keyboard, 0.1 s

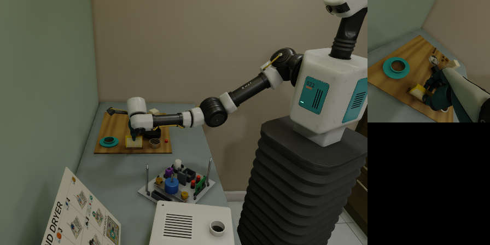R -172 688 1091, 0 100 0, -12 0 99, 11, tips 15 33 124, 24 60 125, 6 59 125, -10 40 66, -21 39 59. Base. Camera 761, 4 48 88, 100 -8 0

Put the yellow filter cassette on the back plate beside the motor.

> x6 thumb 0 -2 0 index 0 -2 0
